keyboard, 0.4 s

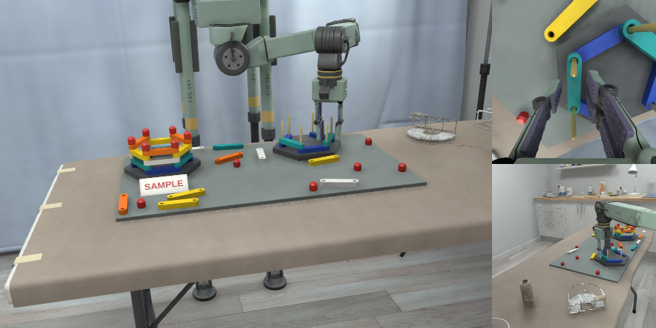R 206 407 1282, 0 100 0, -94 0 34, 33. Base. Camera 470, -2 36 93, 100 4 0

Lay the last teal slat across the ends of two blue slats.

> r27
